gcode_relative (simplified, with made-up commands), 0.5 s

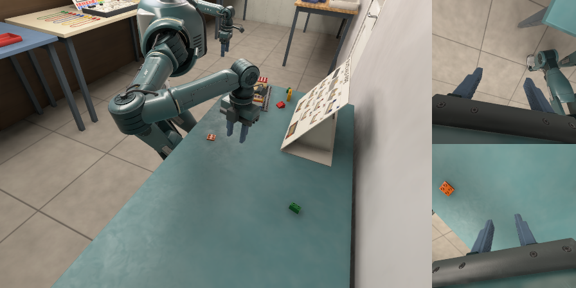R 270 -421 151, 0 0 -100, 77 -64 0, 39. L 272 419 102, -1 1 -100, -33 -95 0, 77. Base. Camera 172 -1013 632, 5 75 -66, 100 -1 5

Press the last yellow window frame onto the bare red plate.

T2 G91 G1 X38.8 Y-40.3 Z12.3
